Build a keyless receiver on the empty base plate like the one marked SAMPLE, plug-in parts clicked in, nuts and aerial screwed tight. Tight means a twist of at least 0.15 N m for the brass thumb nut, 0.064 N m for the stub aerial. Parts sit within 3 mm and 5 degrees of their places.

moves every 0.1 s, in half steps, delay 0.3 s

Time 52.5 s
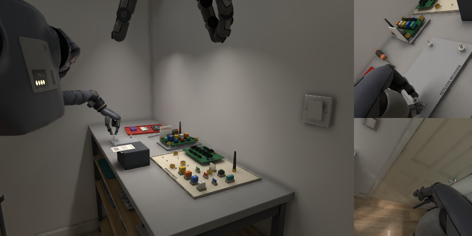C512 R493491323500600500600500505096t515488623i521606624m504606625r487607622l472604602e439475253 L412590563501600499400501495001t516465624i516443626m507455563r490457556l478458551e357533494

L498510499
L500510500
L500512500
L500512500
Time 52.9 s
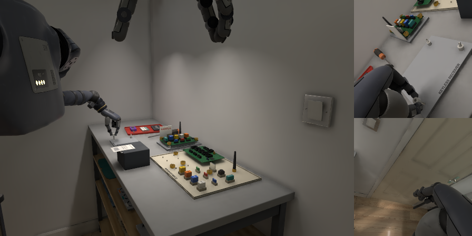C512 R493491323500600500600500505096t515488623i521606624m504606625r487607622l472604602e439475253 L412592563499600500400499495001t516465624i516443626m507455563r490457556l478458551e357533494

L500510500
L498510499
L498512499
L500512500
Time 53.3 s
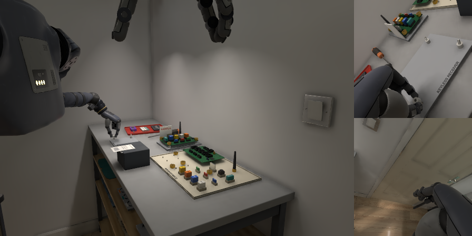C512 R493491323500600500600500505096t515488623i521606624m504606625r487607622l472604602e439475253 L412594563499600500400499495001t516465624i516443626m507455563r490457556l478458551e358534494

L500512500
L500510500t500492498i501509498
L500506500t500497499i500503499
Lt500501500i500499500
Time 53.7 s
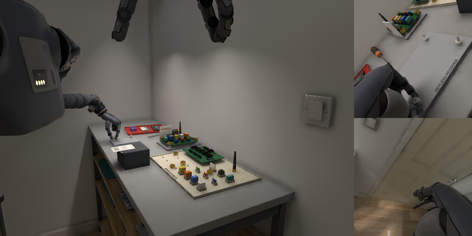C512 R493491323500600500600500505096t515488623i521606624m504606625r487607622l472604602e439475253 L412597563499600500400499495001t516465624i516443626m507455563r490457556l478458551e359535494

Lt500502500i500498500
Lt500503500i500497500
Lt500504500i499496500
Lt500505500i499493499m500501505r500500503l501502502
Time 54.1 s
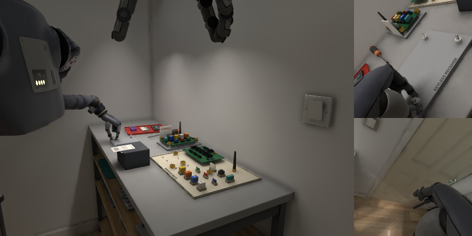C512 R493491323500600500600500505096t515488623i521606624m504606625r487607622l472604602e439475253 L412598563499600500400499495003t516467624i516442626m507455562r490457556l478458551e359535494

Lt500503500m500501504r500501504l501502505
Lm499501507r500502507l500501504
Li500499500r500501504l500500503
Lr500499503
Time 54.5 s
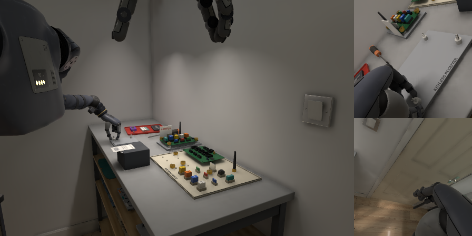C512 R493491323500600500600500505096t515488623i521606624m504606625r487607622l472604602e439475253 L412598563499600500400499495011t515472624i515435625m507456566r490458558l478460553e359535494

Lm500500502r500500502l501500502
Lm500500502r500500502
Lm500500502l500500502
Lm500500502r500500502l500500502
L500496500m500500502
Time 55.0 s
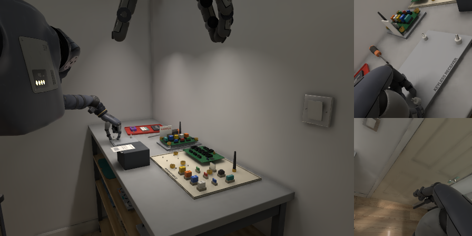C512 R493491323500600500600500505096t515488623i521606624m504606625r487607622l472604602e439475253 L412598563499600500400499495012t515472624i515434625m506457572r490459564l478460558e359535494

L500482500r500501501
L502468497t500505500i500496500m500499502l501501501
L520460490500498500500
L541460479500494500500
L565466467500492500500
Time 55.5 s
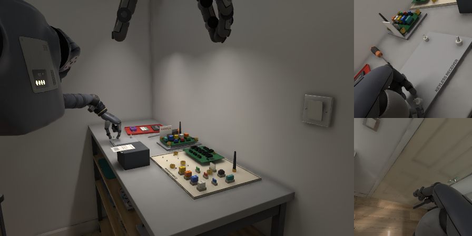C512 R493491323500600500600500505096t515488623i521606624m504606625r487607622l472604602e439475253 L412595563499600500400499495012t515472624i515434625m506457573r490459566l478460559e358535494

L583476457500492500500
L591484453500492500500e505500504
L592488452498490499500e510500507
L592490452498490499500
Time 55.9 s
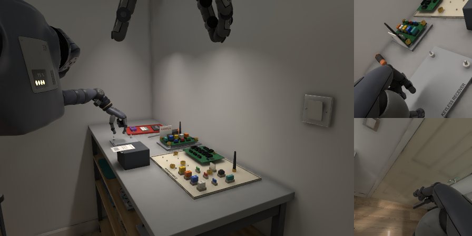C512 R493491323500600500600500505096t515488623i521606624m504606625r487607622l472604602e439475253 L425587556499600501401499490019t515477624i515430625m506456575r490460566l479461560e356534493

L591492453501490498500
L591492453501490498500
L592494452498490499500
L593496453498490499500
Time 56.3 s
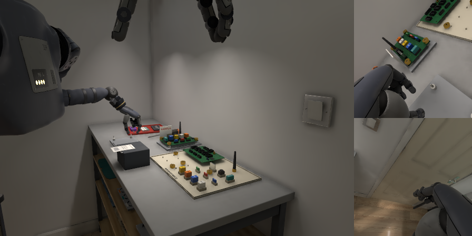C512 R493491323500600500600500505096t515488623i521606624m504606625r487607622l472604602e439475253 L446584546499600501402499483019t515477624i515430625m506456575r490460566l479461560e360534496

L593498453500490500500
L592498452500490500500
L591498453501490498500
L592498452501490498500
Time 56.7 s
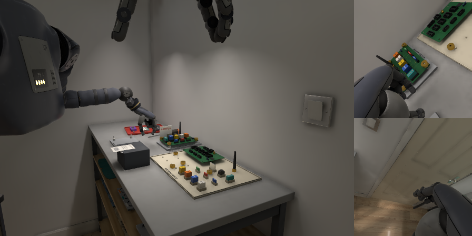C512 R493491323500600500600500505096t515488623i521606624m504606625r487607622l472604602e439475253 L467584536499600500403499475019t515477624i515430625m506456575r490460566l479461560e370537501

L592500452500490500500
L591500453498490499500
L591502453498490499500
L592504452500492500500
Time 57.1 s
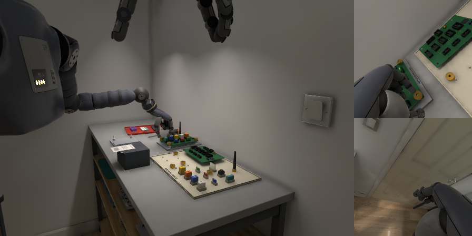C512 R493491323500600500600500505096t515488623i521606624m504606625r487607622l472604602e439475253 L487583525499600501405499468019t515477624i515430625m506456575r490460566l479461560e386540504

L592504452501492498500
L592506452501490498500
L588508454498490499500
L572512462498492499500
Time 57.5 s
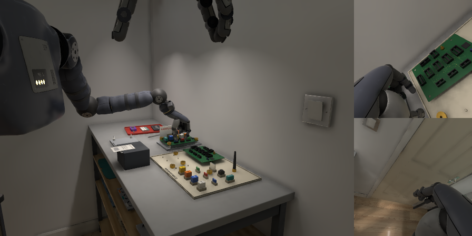C512 R493491323500600500600500505096t515488623i521606624m504606625r487607622l472604602e439475253 L507584515499600501408499462019t515477624i515430625m506456575r490460566l479461560e406546503

L551514473501496498500
L525510487501498498500
L508502496
hold
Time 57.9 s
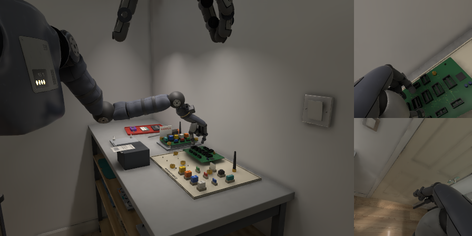C512 R493491323500600500600500505096t515488623i521606624m504606625r487607622l472604602e439475253 L523586507499600500410499456019t515477624i515430625m506456575r490460566l479461560e420549497

hold
L499510502
L499522502
L499528502
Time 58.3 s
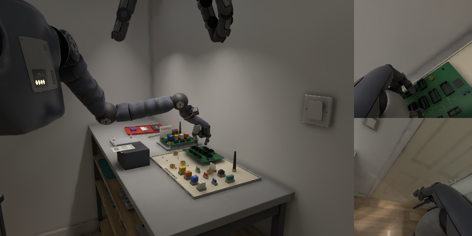C512 R493491323500600500600500505096t515488623i521606624m504606625r487607622l472604602e439475253 L525587506499600500410500456019t515477624i515430625m506456575r490460566l479461560e423550495

L499528502498500499500
L500522500
L500516500
L500510500
